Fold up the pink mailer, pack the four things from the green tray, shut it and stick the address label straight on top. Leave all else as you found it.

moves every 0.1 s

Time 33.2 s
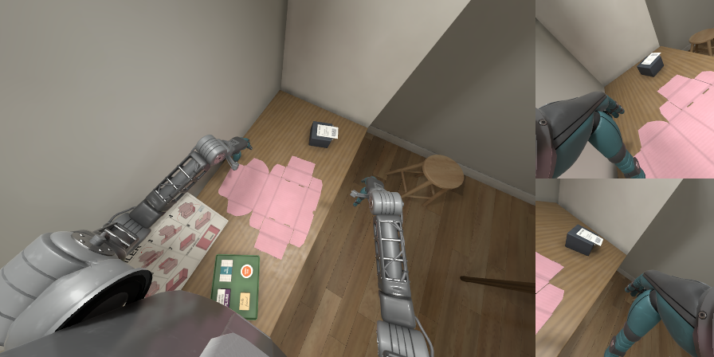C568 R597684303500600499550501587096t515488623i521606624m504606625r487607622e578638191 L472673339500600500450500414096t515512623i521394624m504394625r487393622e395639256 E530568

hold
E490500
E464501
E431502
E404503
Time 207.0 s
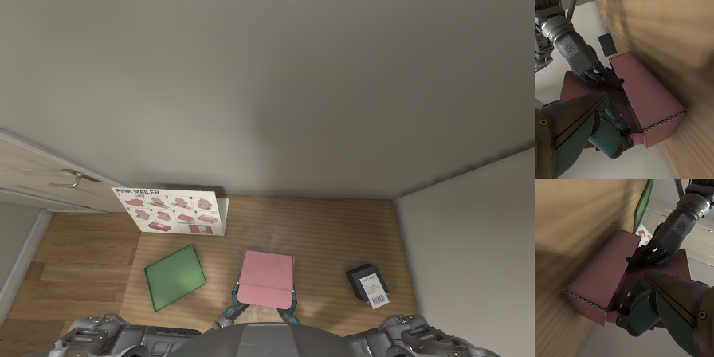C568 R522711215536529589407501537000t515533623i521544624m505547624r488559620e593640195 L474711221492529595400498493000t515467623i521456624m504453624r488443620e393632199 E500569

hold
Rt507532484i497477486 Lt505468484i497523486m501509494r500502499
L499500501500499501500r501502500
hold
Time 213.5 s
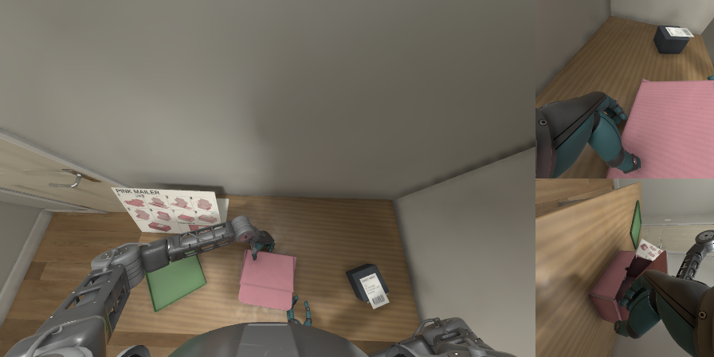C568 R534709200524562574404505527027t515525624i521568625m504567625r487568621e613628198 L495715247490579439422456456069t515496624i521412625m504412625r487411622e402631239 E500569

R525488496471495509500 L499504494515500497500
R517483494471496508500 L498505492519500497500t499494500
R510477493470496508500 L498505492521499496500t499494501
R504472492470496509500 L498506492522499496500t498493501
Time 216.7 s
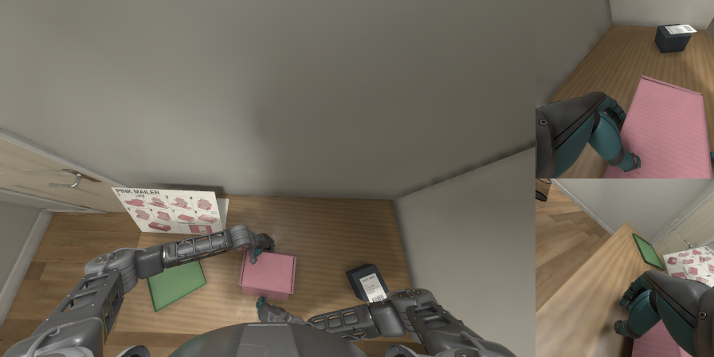C568 R501730191502599513401500516028t515526624i521568625m504568626r487568622e599638210 L495716245492586449421464451068t515495625i521411625m504412625r487411622e399630236 E500569

R501500503501501499500 L500500500499500500500i500502501
R501496506502501499500r500503501 L500500501495500501500
R501490508504500499500 L500499502491500502500
R502483512 L501499503487501502500i501504500
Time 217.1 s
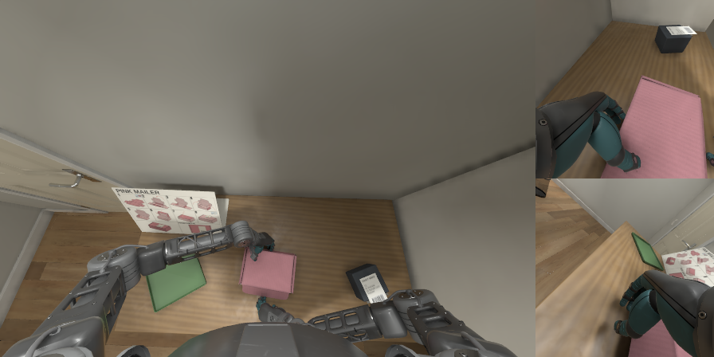C568 R501727193503599516401500516028t515526624i521568625m504568626r489570623e600637210 L495716246491582443421459454070t515495625i520408625m504412625r487411622e400630238 E500569

R502478512r499501500 L500500502484501502500i501506500
R502475514r498500499 L501500501484501502500i502508501
R502476514 L501500501487501502500i502509501
R501480514r498499499 L501499500490501501500i502509501
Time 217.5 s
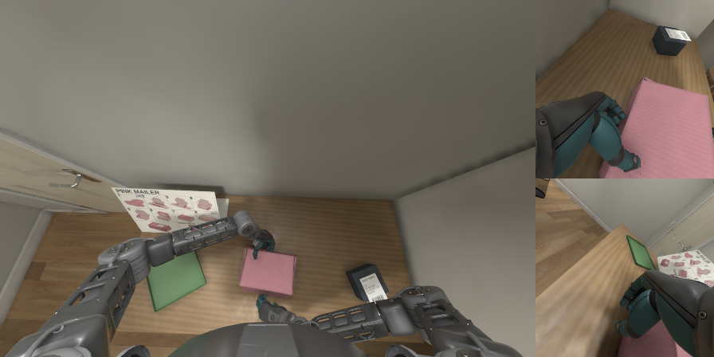C568 R502719196503599517401500515027t515526624i521568625m504568626r488570622e604635213 L496715247489570430422450462069t515495625i520409625m504412625r487411622e405631242 E500569

R502486516e507495511 L500500500493501501500i502509500
R502491517e505496512 L500500500495500501500i501503500
R503496518r499499500e504496511 L500500499t500494500m500501500
R502499512e503497506 Lt500499500m500499500
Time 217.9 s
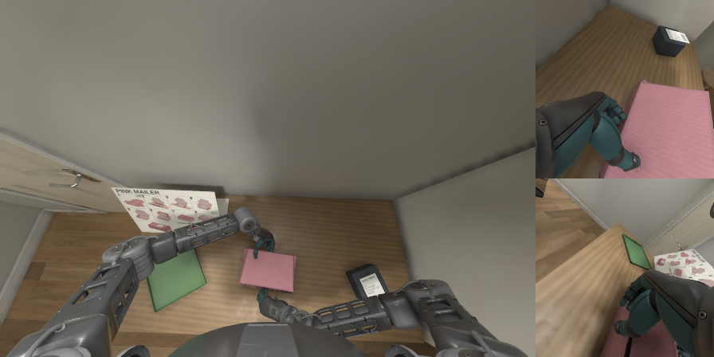C568 R503715202503599517401500515027t515526624i521568625m504568626r487569621e606633217 L496715247488565425423446465067t515494625i521411625m504412625r487411622e407631244 E500569

Re501498503 L499500498500501500500t500501500
Lm500499500
Li501504500
hold
L499501497506500499500i501505500
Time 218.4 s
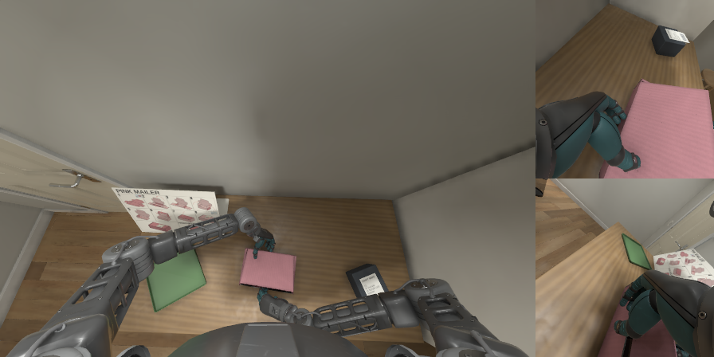C568 R503716203503598517401500515027t515526624i521568625m504568626r487569621e606633217 L495715247488566426423446465069t515494625i521410625m504412625r487411622e407631244 E500569

L498502495516500498500
Rr500499500 L498501494522500497500i500505500
L499501494519501497500i500505501
R499499498499501500500 L499502494516501497500
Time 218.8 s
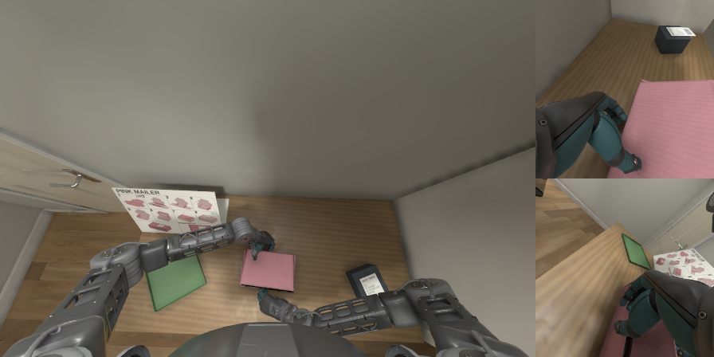C568 R503716203503599517401500516027t515526624i521568625m504568626r487568621e606633217 L495716247490580441422457455069t516497624i521414625m504412625r487411622e401630239 E500569

R498498490497501501500 L498504494514500497500t499496500i500498500
R496494481r500501500 L498505493515500497500
R496488474498500501500 L498505494516500497500t498495500i500497499
R498482490 L499504494516500497500t498495500i500498500
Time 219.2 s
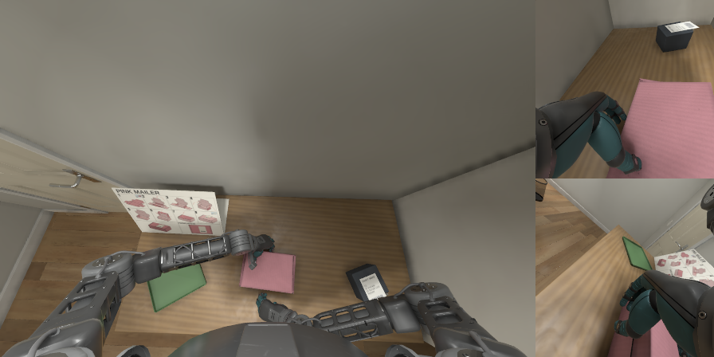C568 R502714198502599514401500516027t515526624i521568625m504568626r487568621e606633214 L495717246492590457420469449070t516497624i521413625m504412625r487411622e397631233 E500569

R503477528e511490520 L499503496515499497500t498494500
R507484553e513486532 L499503498511500497500t499495500
R507498548e508489528 L499503500506500498500
R505511526 Lt499494500
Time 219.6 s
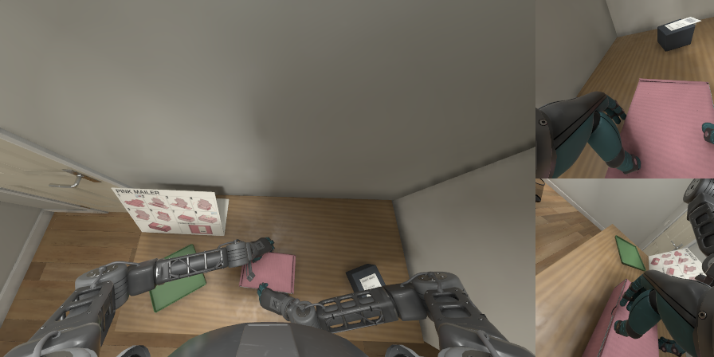C568 R503707209502599514401500516027t515526624i521568625m504568626r487569621e610629223 L495717245495596472419480445070t515496624i521411625m504412625r487411622e395631227 E500569

R502516514
R501514505 Lt499493501
hold
hold
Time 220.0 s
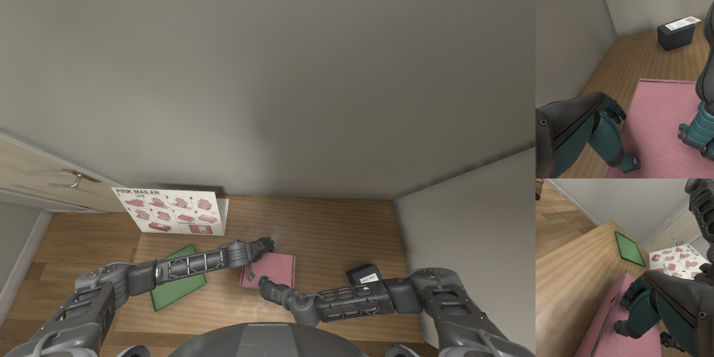C568 R504713214502599513401500516027t515526624i521568625m504568626r487569621e609629224 L495717245495596473419480445069t515496624i521412625m504412625r487411622e395631227 E500569

Lt500493500
hold
Lt500492500
R501502500
R501504500
R501506501
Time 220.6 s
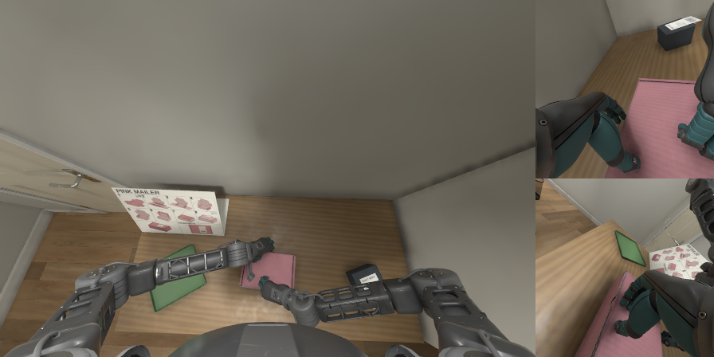C568 R504713214502599514401500516027t515526624i521568625m504568626r487569621e609629224 L495717245495596473419480445069t515495624i521412625m504412625r487411622e395631227 E500569

R500507501 Lt500492500
R500507501
R500507500
R501506501
Rt500501500
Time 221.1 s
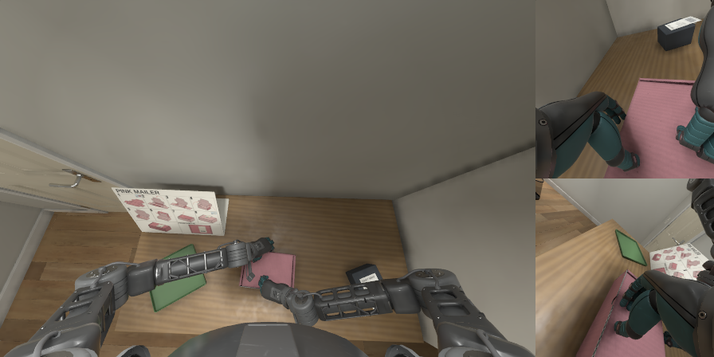C568 R504715214502599513401500516028t515525624i521567625m504568626r487569621e608630223 L495717245495596473419480445066t515493624i521411625m504412625r487411622e395631227 E500569

Lt500495500
Rt500502500i500502501
Lt500496500
R502504501t500496501i500509501m500506500r500506500
R502492501t501491500i500515500m500510499r500510500 L500501502497499500500t500496501e501498508
R504479499501499499500t501489500i500517500 L500500503492499501500
R515474491504496500500i500508500m500505500 L500499505490499501500t500497500
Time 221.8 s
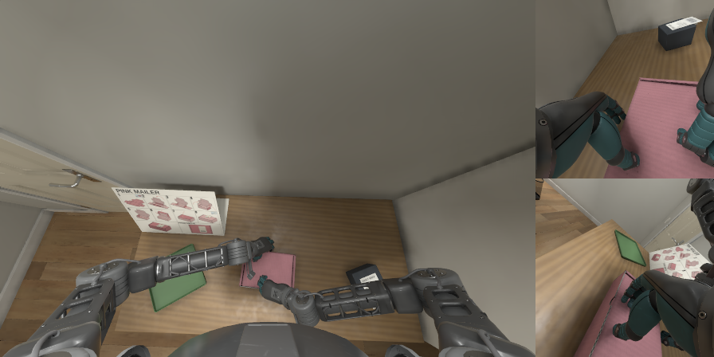C568 R504712214502599514401500516046t515517625i521579625m504576625r487577622e610629224 L495717245494595468420477445064t515491625i521411625m504412625r487411622e396631230 E500569

R530480481508493499500t500498500i500499500 L500499504490499501500t500501500
R539485474510491499500i500496500 L500499502493499501500t500504499
R539486473510491499500e530474482
R539486474510491500500e529472484 Lt500503500
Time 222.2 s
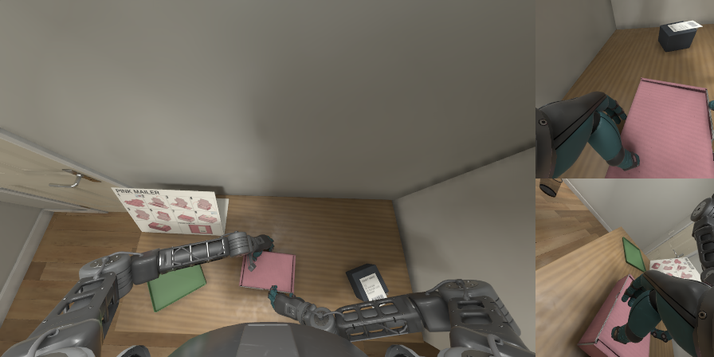C568 R518704206501597526400500505048t515515625i521578625m504578625r487578621e621620218 L495717246494591459421470446066t515493624i521411625m504412625r487411622e397630234 E500569

R536487476510491500500 L500500500
R524492484
R509497494
hold
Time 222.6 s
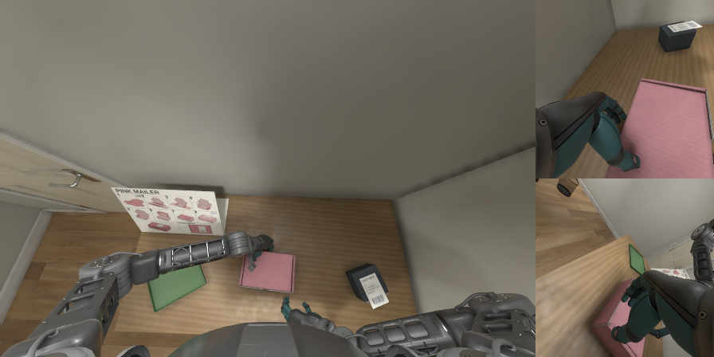C568 R527700200499594534400500497048t515515625i521578625m504578625r487578621e628612213 L495717246494591459421471446068t515494625i521411625m504412625r487411622e397630234 E500569

hold
hold
R500500500i500501500m500499500
Rt500494501i499508502m501489495r500494498
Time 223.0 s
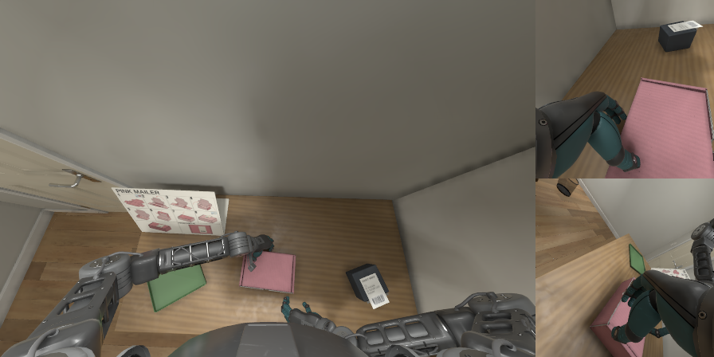C568 R527700200499594534400500497048t515515625i521579625m504577625r487578621e628613213 L495717246494591459421471446068t515494625i521411625m504412625r487411622e397630234 E500569

Rt500484501i497518501m501474480r501475487
Rt500477499i495522499m502468460r502464467
Rt500479498i496518497m502480461r502470453
Ri497510497m501491474r502488462
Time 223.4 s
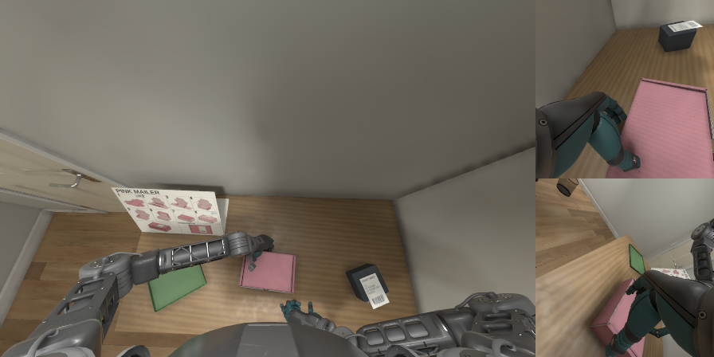C568 R527700200499594534400500497065t515494625i516602625m506545588r489542589e628613213 L495717246494591459421471446068t515494625i521411625m504412625r487411622e397630234 E500569

Rm500499488r501498478
Rm500499494
Rm500500496
R501500500501499500500t500504501i500498501r500500499
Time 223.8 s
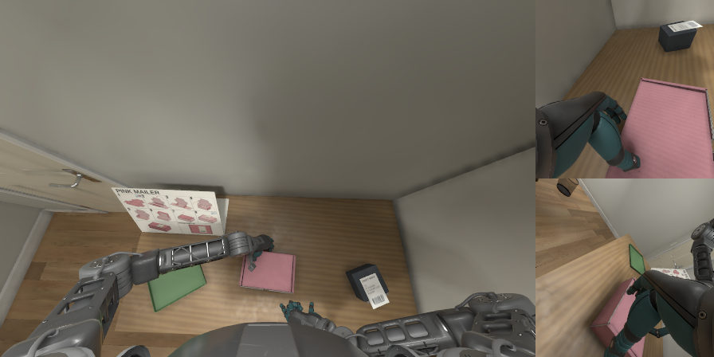C568 R527700200499594534400500497070t515488623i515603625m506544575r490540567e628613213 L495717246494591459421471446068t515494625i521411625m504412625r487411622e397630234 E500569

R512501498504495496500t500516501i500488501r500500499
R528503494508489491500
R540504491510485488500t500512500i500489500
R543504490511484488500t500511500i500491500
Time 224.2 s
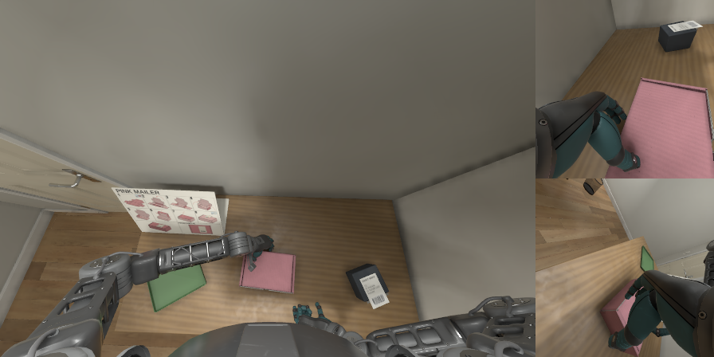C568 R539701198504590544402513483047t515505624i515589626m506544575r490540566e631608212 L495717246494591459421471446068t515494625i521411625m504412625r487411622e397630234 E500569

R543503490511484487500t500514500i500490500
R543504490511484487500t500513500i500490500e510481496
R543504490511484487500t500511500i500490500
R543505491512484487500t500509500i500488500
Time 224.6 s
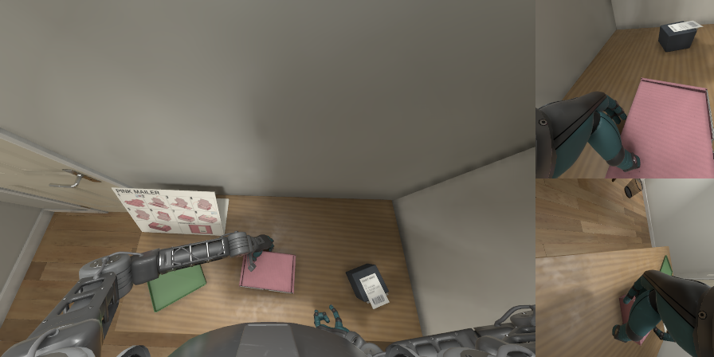C568 R554703195507582557411531467028t515518624i515578626m506544575r490540566e636600210 L495717246494591459421471446068t515494625i521411625m504412625r487411622e397630234 E500569

R543504490512484487500t500498500i500497500e508483488
R544504489511484487500t500511498i501486497m500500498r500500499
R545504490511484487500t500503500i500496500m501500500r499500500
R544504491512484488500r500500501
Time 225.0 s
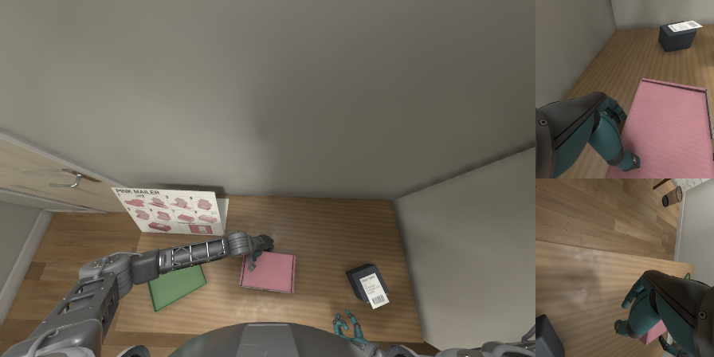C568 R574704191506569572429554454014t515526624i516566625m506543574r490540566e639593206 L495717246494591459421471446068t515494625i521411625m504412625r487411622e397630234 E500569

R543504491512484488500t500506499i500494499m500500501r500500499
R544504491511485487500t499500500i499500500r501500500
R545505491511484487500t500499500
R545505491511484487500r500500501
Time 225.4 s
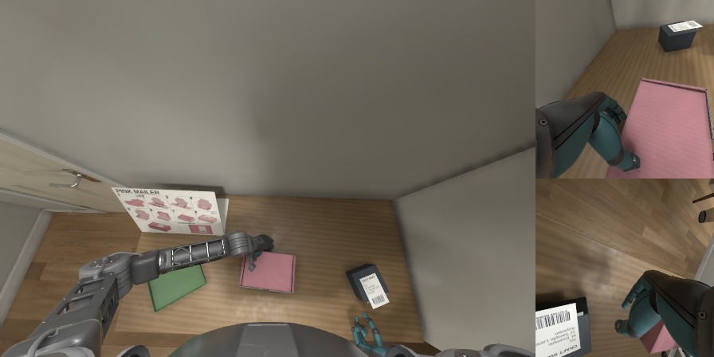C568 R589705188500558581448570451013t515527624i515566625m506543574r491540566e640590204 L495717246494591459421471446068t515494625i521411625m504412625r487411622e397630234 E500569

R545504491512484487500i500502500
R544504491512485487500
R543505492511484487500
R541507494511484487500
